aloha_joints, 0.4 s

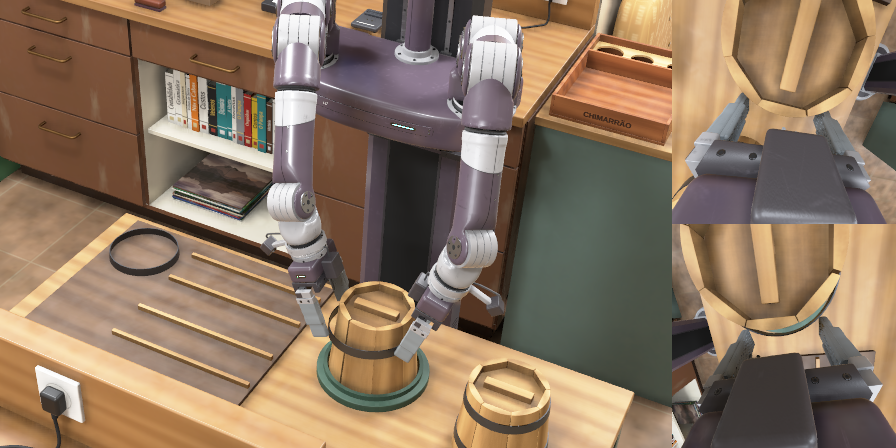R joints -26 63 14 66 35 35 -97, 499 112 910, -3 35 -94, 100 9 0, 94. L joints 20 58 7 89 35 36 -135, 485 264 915, 4 -35 -94, -100 -9 -1, 94. Torso joints 814. Base. Camera 1798 761 2149, -72 -36 -59, -47 88 3
[0.346, 1.014, 0.127, 1.557, 0.614, 0.621, -2.361, 1.00, -0.459, 1.093, 0.246, 1.149, 0.616, 0.608, -1.701, 1.00, 0.814, 0.000, 0.000, 0.000]

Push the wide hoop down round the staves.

[0.399, 1.194, 0.156, 1.396, 0.770, 0.708, -2.554, 1.00, -0.441, 1.222, 0.308, 1.012, 0.890, 0.606, -1.973, 1.00, 0.814, 0.000, 0.000, 0.000]
